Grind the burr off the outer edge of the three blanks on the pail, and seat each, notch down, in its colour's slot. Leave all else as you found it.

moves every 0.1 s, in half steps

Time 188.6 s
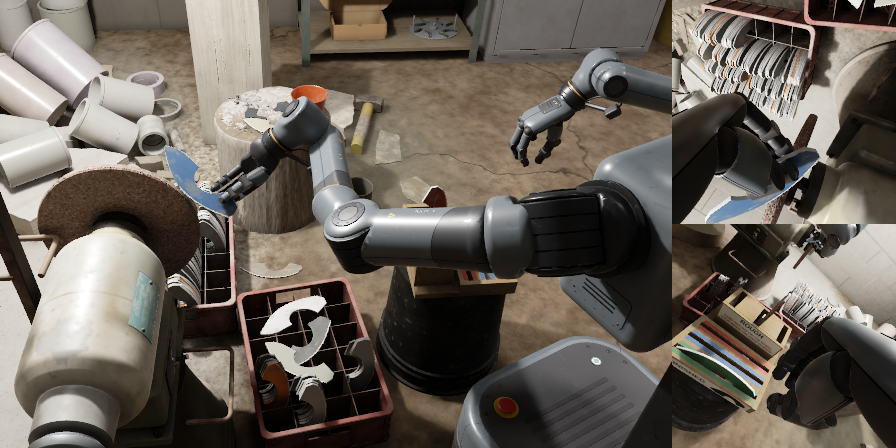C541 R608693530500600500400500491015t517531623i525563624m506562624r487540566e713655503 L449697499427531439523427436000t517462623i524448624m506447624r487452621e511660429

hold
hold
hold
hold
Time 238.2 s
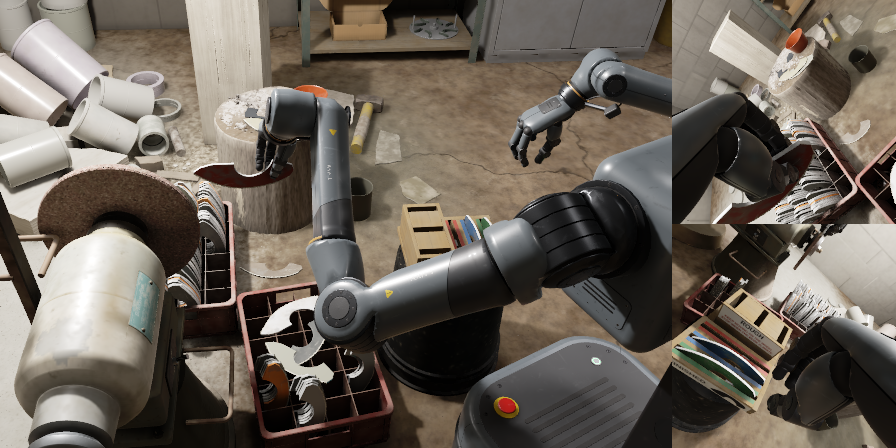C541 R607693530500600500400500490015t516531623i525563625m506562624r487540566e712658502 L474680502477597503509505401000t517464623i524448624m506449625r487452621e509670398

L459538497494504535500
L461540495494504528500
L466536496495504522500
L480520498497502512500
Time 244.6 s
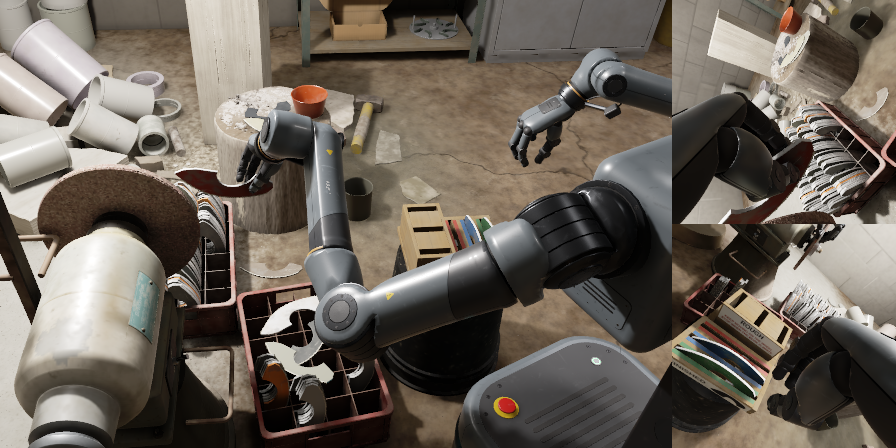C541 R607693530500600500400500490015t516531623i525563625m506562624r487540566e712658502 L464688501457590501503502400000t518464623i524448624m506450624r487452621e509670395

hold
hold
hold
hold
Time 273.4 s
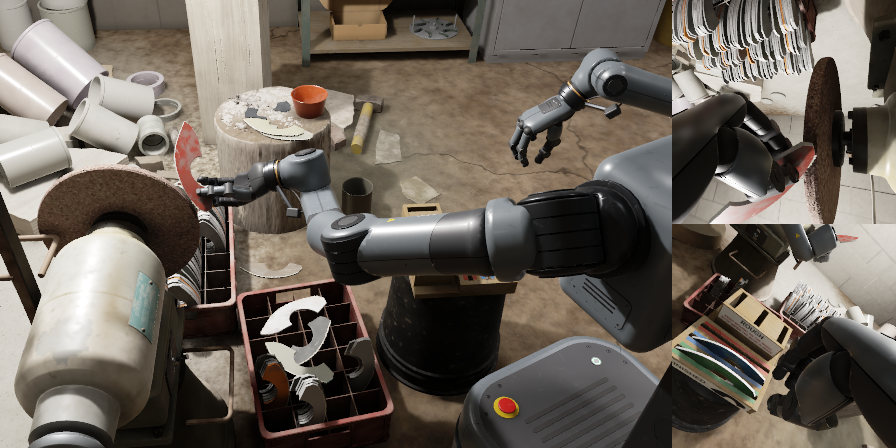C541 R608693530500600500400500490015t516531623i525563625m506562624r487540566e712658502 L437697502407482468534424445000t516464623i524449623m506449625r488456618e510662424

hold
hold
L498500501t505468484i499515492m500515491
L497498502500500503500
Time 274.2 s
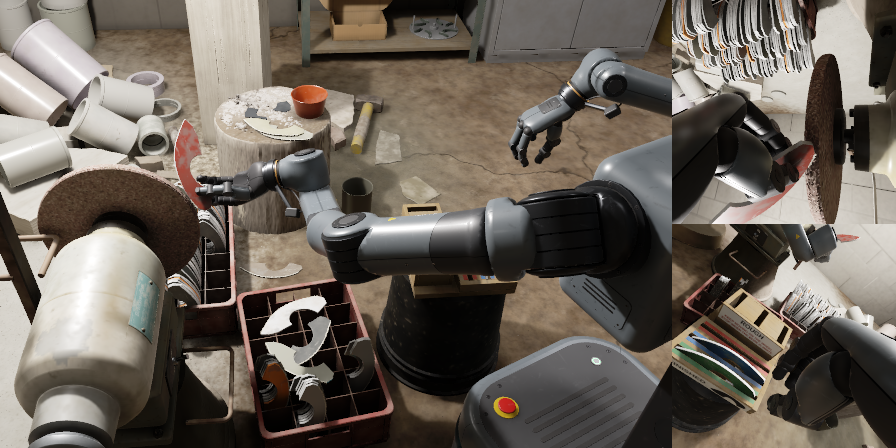C541 R607693530500600500400500490015t516531623i525563625m506562624r487540566e712658502 L436697502407480469535424445000t517464623i524449623m506449624r488456618e510662425

hold
L503502500
L500502497
L500502497500498497500
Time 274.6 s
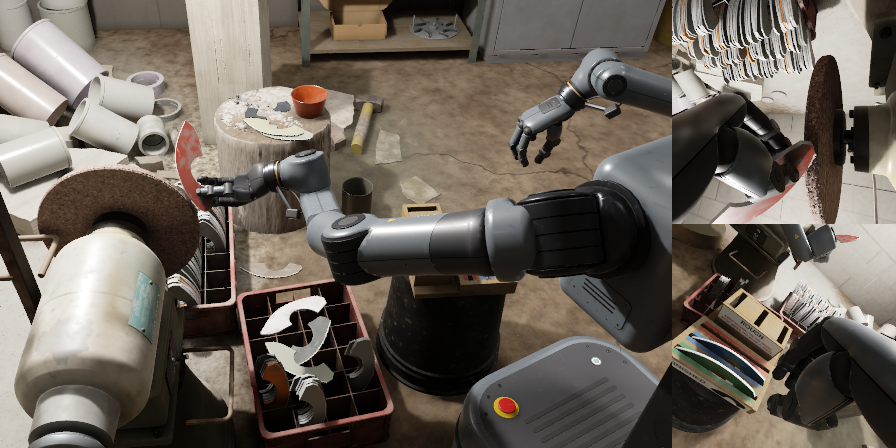C541 R607693530500600500400500490015t516531623i525563625m506562624r487540566e712658502 L437697502407480469534424445000t517464623i524449623m506449624r488456618e510662424

hold
hold
hold
L499498498
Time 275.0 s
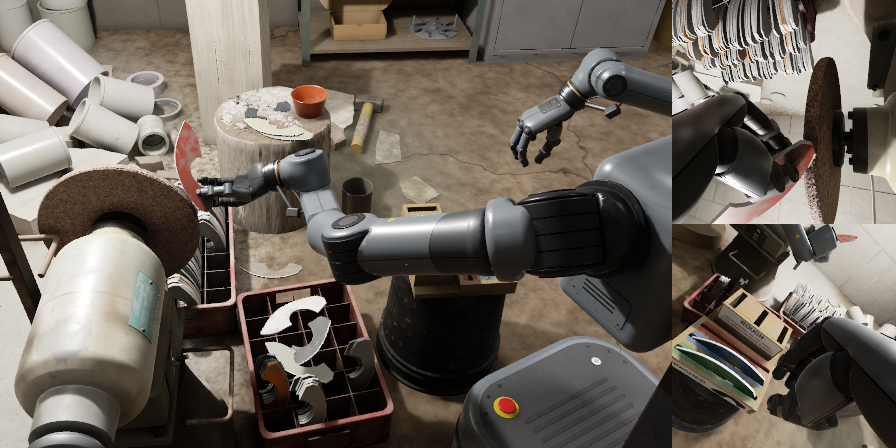C541 R607693530500600500400500490015t516531623i525563625m506562624r487540566e712658502 L437698502407481468534423445000t517464623i524448623m506449625r488456618e510662424

hold
hold
hold
hold
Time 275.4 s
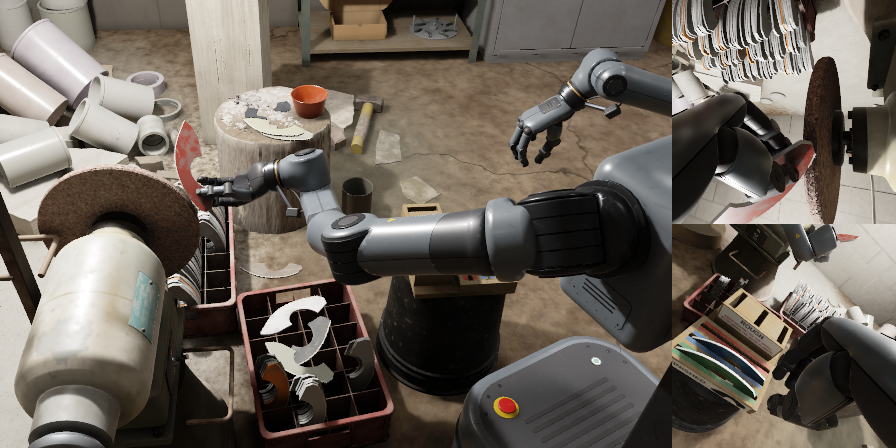C541 R607693530500600500400500490015t516531623i525563625m506562624r487540566e712658502 L437697502407481468534424445000t517464623i524448623m506449625r488456618e510662424

hold
hold
hold
hold
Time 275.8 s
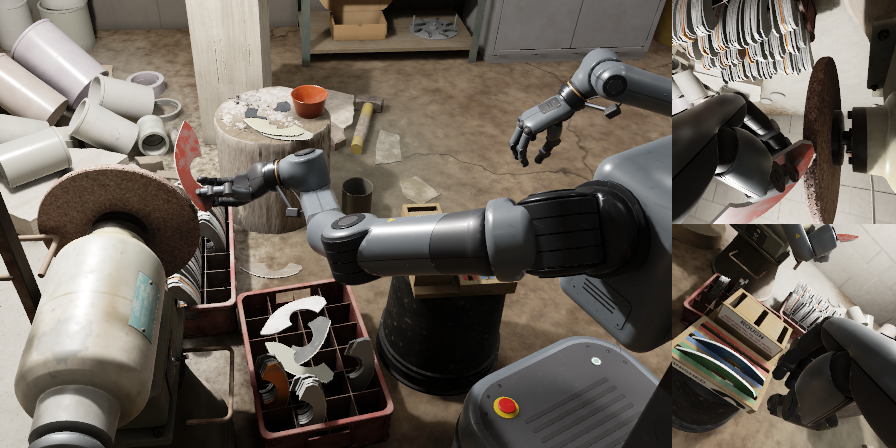C541 R607693530500600500400500490015t516531623i525563625m506562624r487540566e712658502 L437697502407481468534424445000t517464623i524448623m506449625r488456618e510662424

L504498502
L508496504500502503500
L503496508498506507500
L496496508494512512500
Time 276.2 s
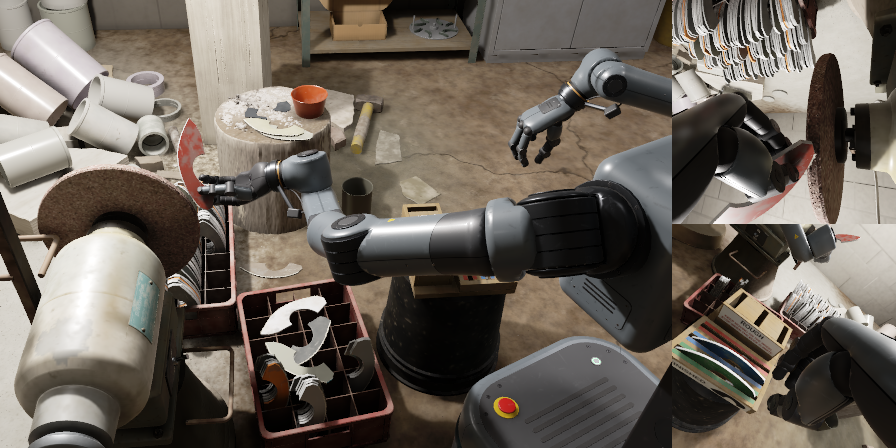C541 R607693530500600500400500490015t516531623i525563625m506562624r487540566e712658502 L437697503407478471535424445000t517464623i524448623m506449625r488456618e510662424

L493496508492514516500
L492498506494512515500
L491500502495508509500
L493502498497504505500
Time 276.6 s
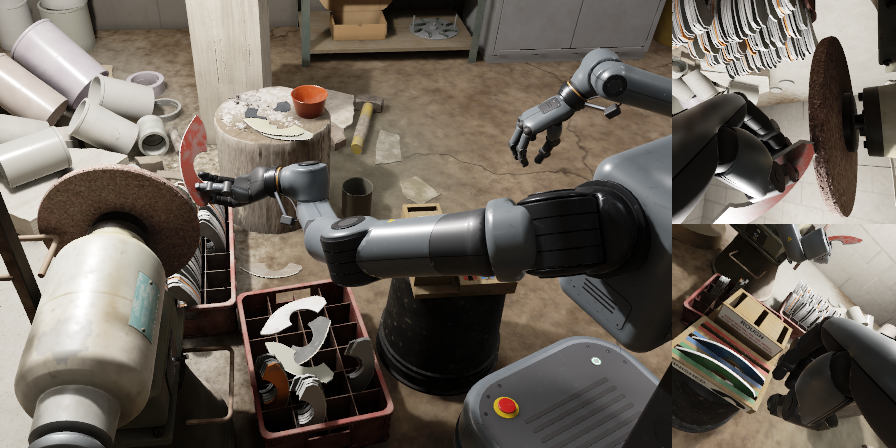C541 R607693530500600500400500490015t516531623i525563625m506562624r487540566e712658502 L436696504407468480538425446000t517464623i524448623m506449625r488456618e510662423

L495500497500502503500
hold
L498500501500502500500t505469485i499515493m500516490
L498500501498502501500
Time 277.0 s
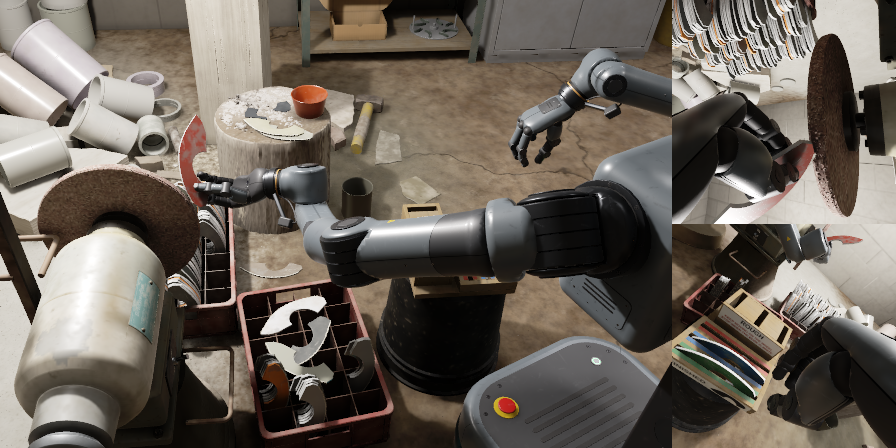C541 R607693530500600500400500490015t516531623i525563625m506562624r487540566e712658502 L435696504407467481538425445000t517464623i524448624m506449625r488456618e509662423

L498498501
hold
L497498502501500502500
hold
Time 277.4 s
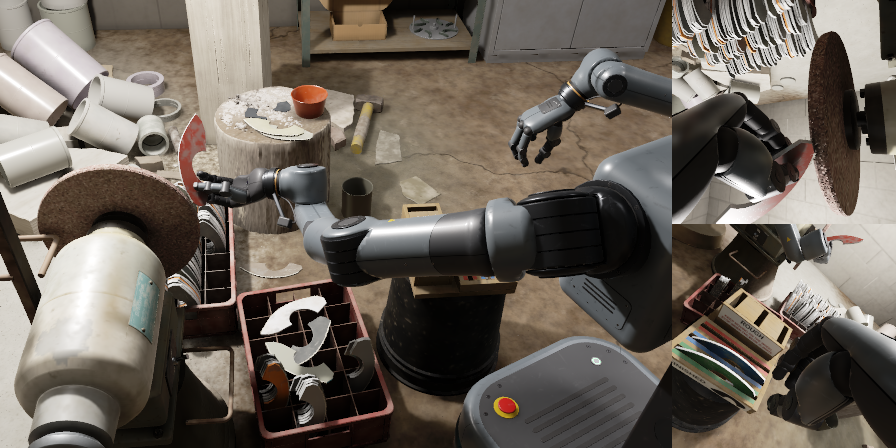C541 R608693530500600500400500490015t516531623i525563625m506562624r487540566e712658502 L435696505408466481538426445000t517464623i524448624m506449624r488456618e510662423

L498498501
hold
L499498498
hold
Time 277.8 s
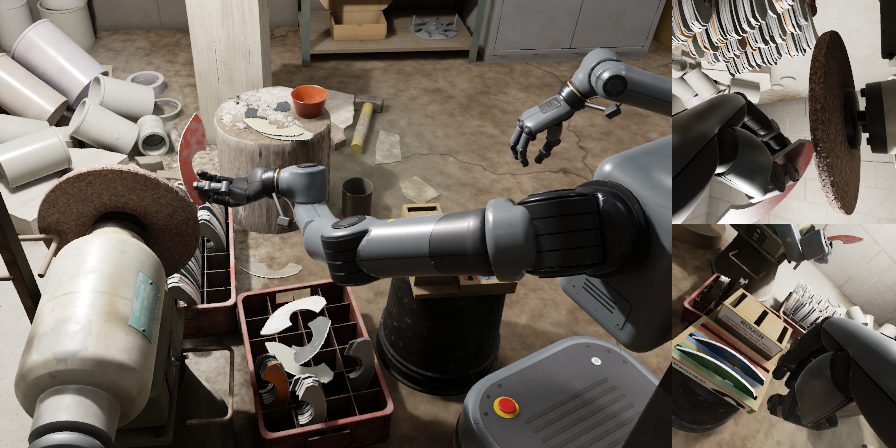C541 R607693530500600500400500490015t516531623i525563625m506562624r487540566e712658502 L435696505408466481538426445000t517464623i524448624m506449624r488456618e510662423

hold
L499500498
L500500497
L502500496499500498500
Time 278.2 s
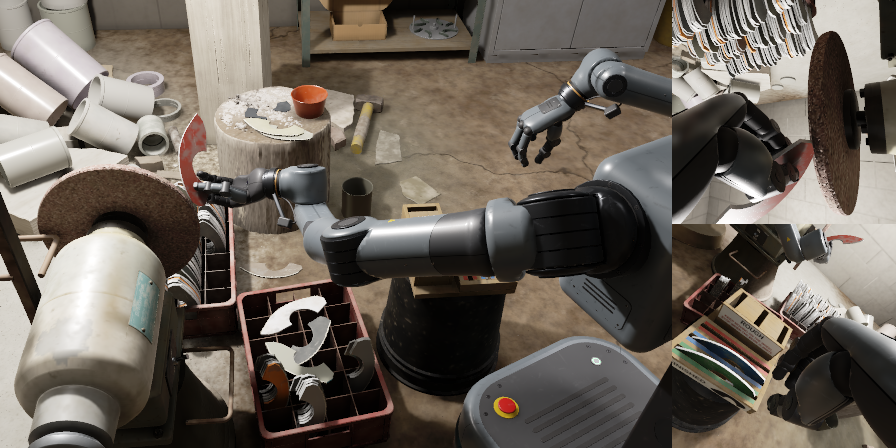C541 R607693530500600500400500490015t516531623i525563625m506562624r487540566e712658502 L435696505408467481538425446000t517464623i524448624m506449624r488456618e510662423

hold
L500502497
L500502497502500499500
hold
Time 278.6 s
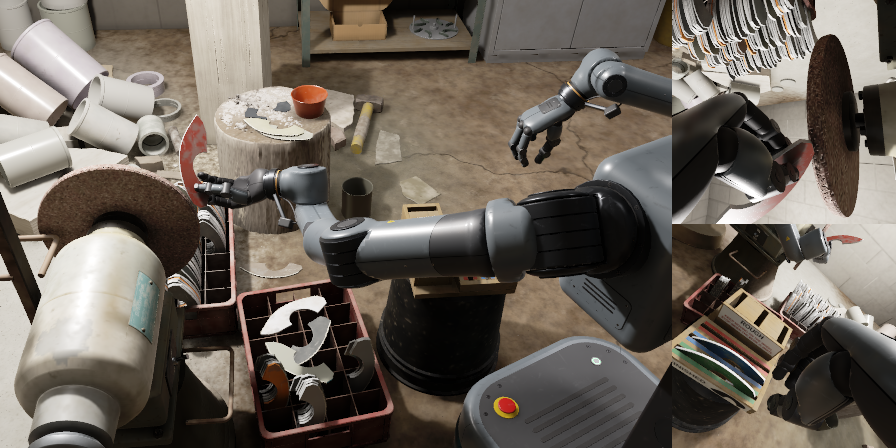C541 R607693530500600500400500490015t516531623i525563625m506562624r487540566e712658502 L435696504407468481538425446000t517464623i524448624m506449624r488456618e509662422

hold
hold
hold
hold
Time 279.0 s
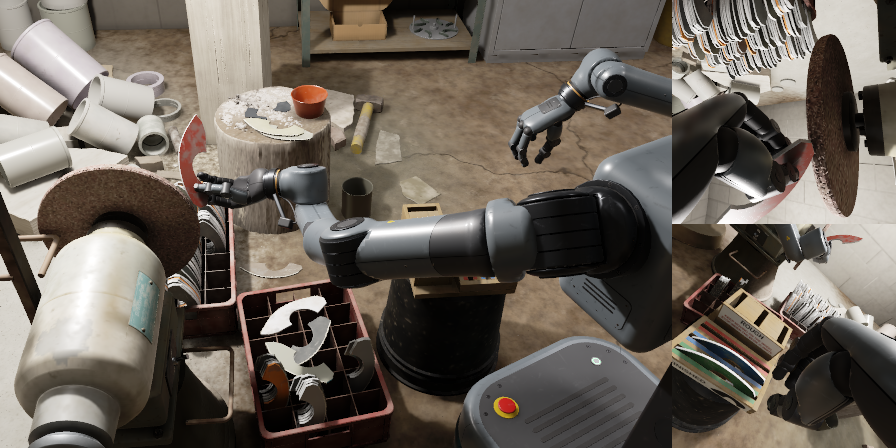C541 R607693530500600500400500490015t516531623i525563625m506562624r487540566e712658502 L435696504407468481538425446000t517464623i524448624m506449624r488456618e509662422

hold
hold
hold
hold
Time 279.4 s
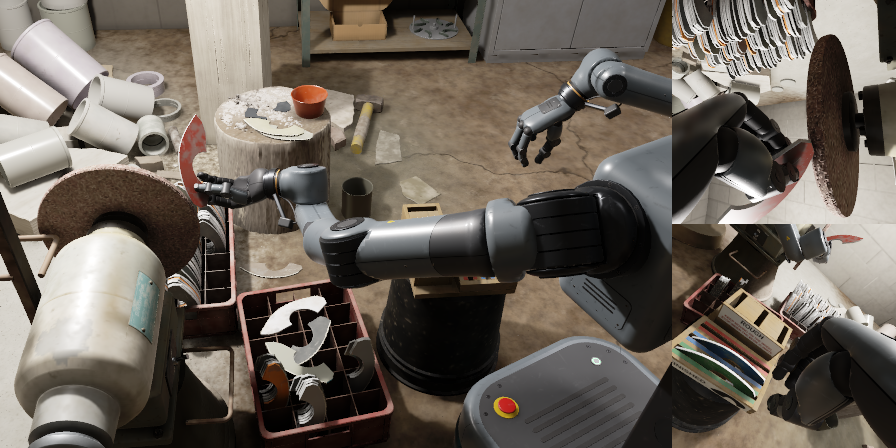C541 R607693530500600500400500490015t516531623i525563625m506562624r487540566e712658502 L435696504407468481537425445000t517464623i524448624m506449624r488456618e509662422

hold
L505496503500498500500
L511494504503498498500
L515492503512500499500
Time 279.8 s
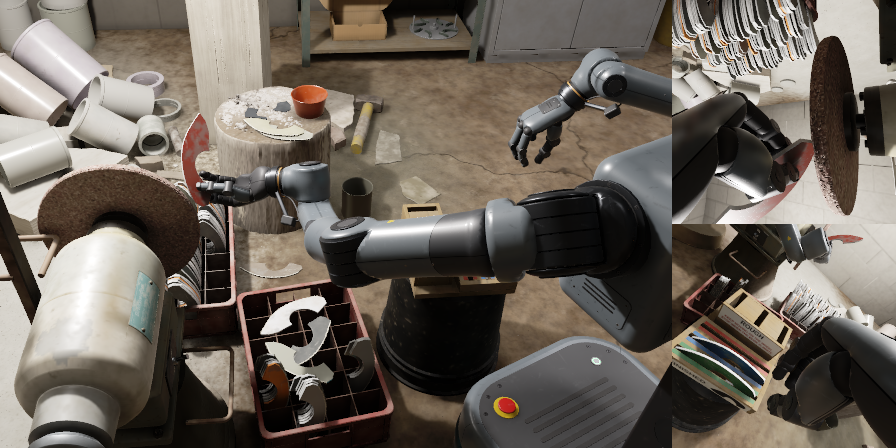C541 R607693530500600500400500490015t516531623i525563625m506562624r487540566e712658502 L437696504407469479537426444000t517464623i524448624m506450624r488456618e509662423

L514492499522504498500
L516490498527508499500
L518488496530510499500e486490466
L518488496532510498500
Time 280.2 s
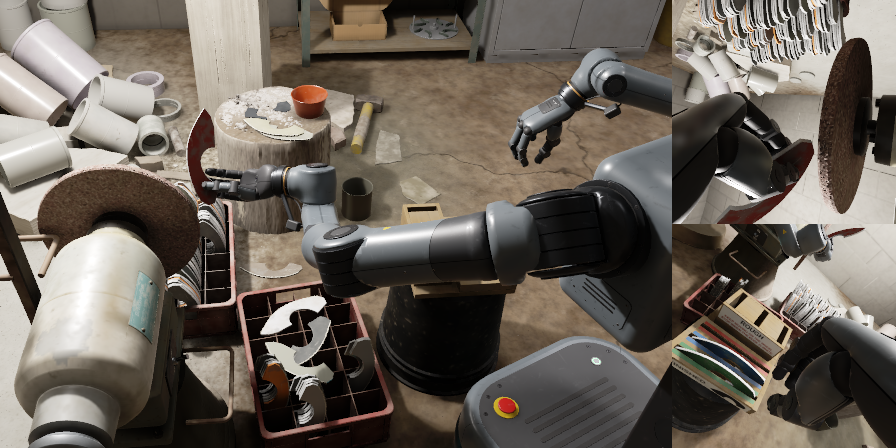C541 R607693530500600500400500490015t516531623i525563625m506562624r487540566e712658502 L440694504406475479533438429000t517464623i524448624m506450624r488456618e507662417

L518488496533510500500
L518488496533510500500
L518488496532510498500
L515490496527508499500
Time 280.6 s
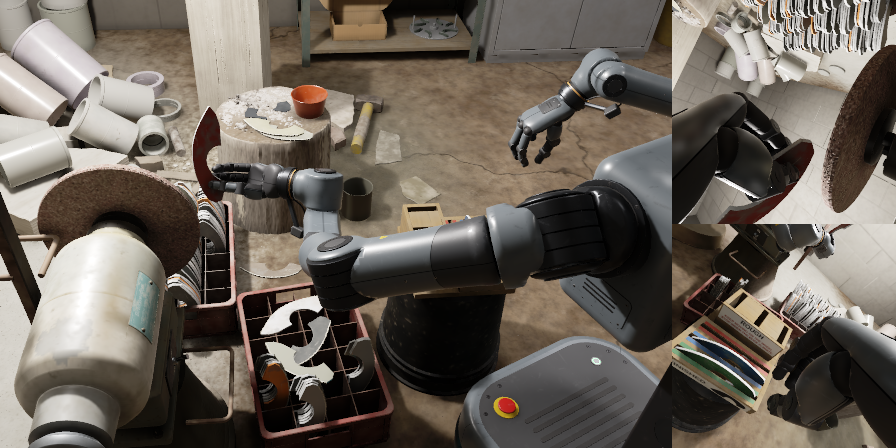C541 R607693530500600499400500490015t516531623i525563625m506562624r487540566e712658502 L444691503404481480526457414000t517464623i524448624m506450624r488456618e505661410

L512492496521506501500
L506496498513502500500
hold
L500500500500500500500
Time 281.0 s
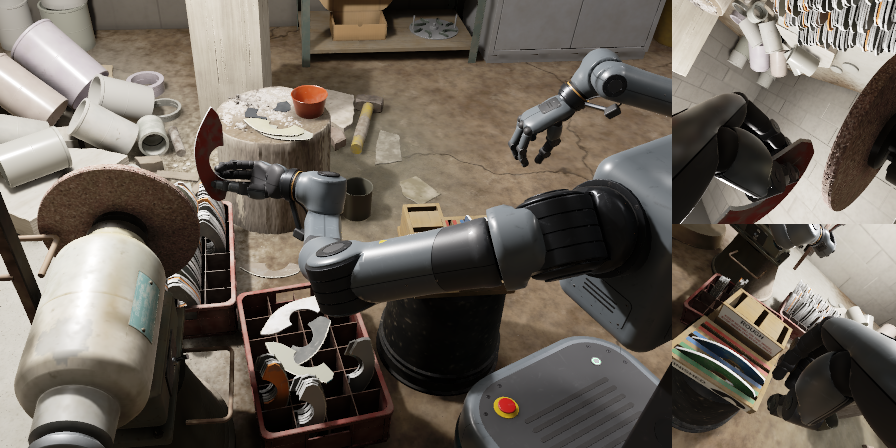C541 R607693530500600499400500490015t516531623i525563625m506562624r487540566e712658502 L445691503403483481525464410000t517464623i524448624m506450624r488456618e505661408

hold
hold
hold
hold
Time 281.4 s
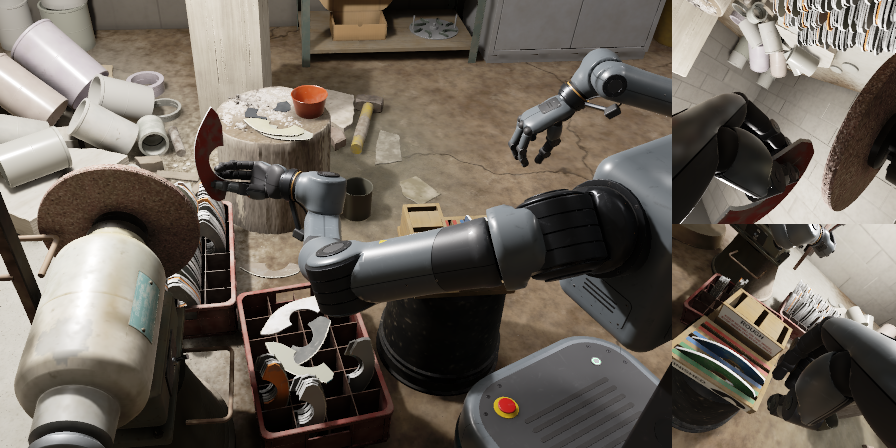C541 R607693530500600500400500490015t516531623i525563625m506562624r487540566e712658502 L445691503403483481524463410000t517464623i524448624m506450624r488456618e505661407

hold
hold
hold
hold
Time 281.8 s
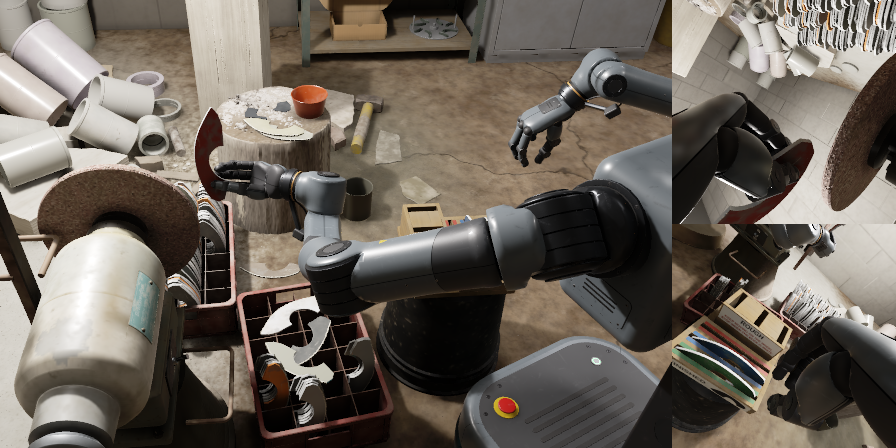C541 R607693530500600500400500490015t516531623i525563625m506562624r487540566e712658502 L445691503403483481525463410000t517464623i524448624m506450624r488456618e505661408

R493492495505492506500t500496500i500504500m500504500 L510492503504496492500
R485484491509484511500t500492500i501508500m500508500 L520484502506492482500
R479478486511478517500 L527476505510490474500
R475474484513474520500 L529474505512486470500
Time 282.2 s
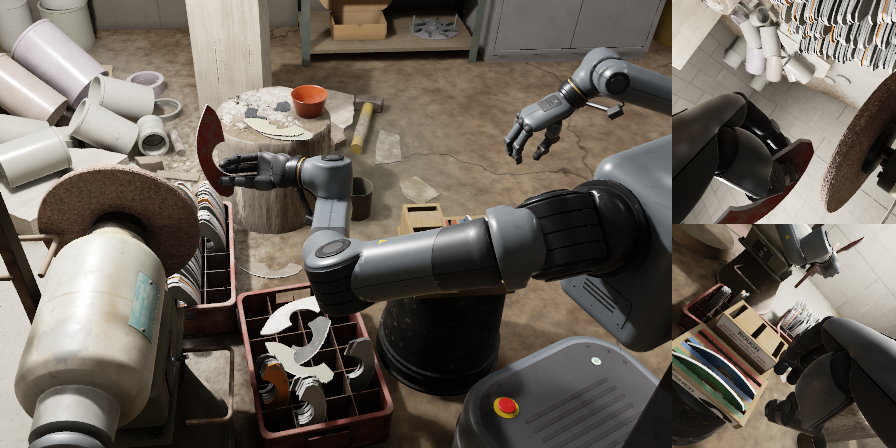C541 R604689528490599506403492478029t516524623i526570625m506570624r487540566e712659502 L449688503403498475524465410000t517464623i524448624m506450624r488456618e505660408

R475474484513472520500m500502500 L532472505514486469500
R473474485515470522500 L533472507514486469500e498492514
R473474485513470523500 L532474505514486469500e498490514
R475474484512472521500e486522498 L531474504512486467500
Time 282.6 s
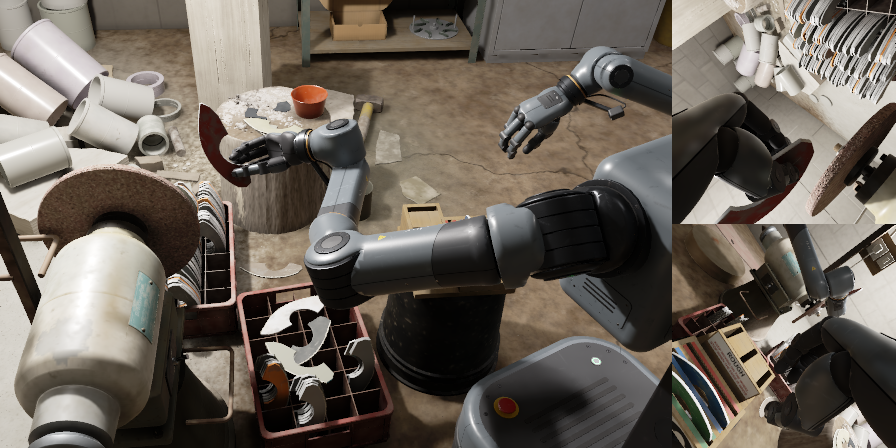C541 R598684526475596511411482458031t516523623i526571625m506571624r487540566e711661502 L456684504408520467526467409000t517464623i524448624m506450624r488456618e504659410

R475474484512472521500 L530474502512488467500
R475476484513470520500 L528472500512490467500
R473474485515470522500 L526474497512490467500
R473474485515472522500 L526474497512490467500
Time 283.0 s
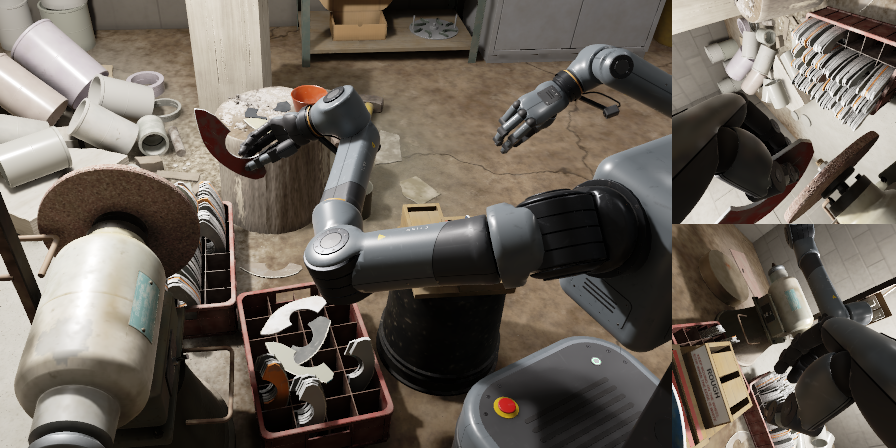C541 R591678522455588513428473436031t516523623i526571625m506571624r487540566e707665502 L463679504420548463525469408000t517464623i524448624m506450624r488456618e504658412

R473476485512472521500 L524476499512492467500t504470486i499516492m500516489
R473476485512472521500 L523476497511492466500
R473474485513472520500 L525476496511492466500
R474474487513470520500 L525476496512492467500
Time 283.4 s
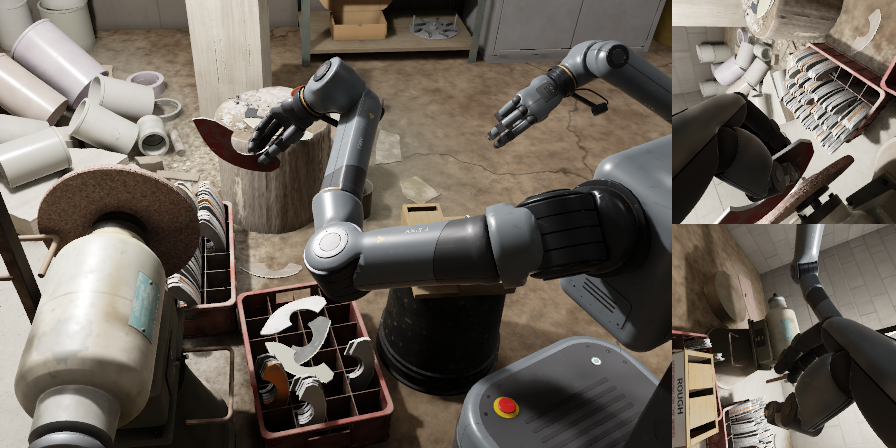C541 R585672519440579511448471420031t516523623i526571625m506571624r487540566e701669504 L469674503437569464522471407000t517464623i524448624m506450624r488456618e504658413

R473476488515470522500 L522476495512492467500
R472478487515472522500 L522478495514492466500
R472476487512472521500 L523476497514492466500
R472478487512472521500 L525478496512492467500
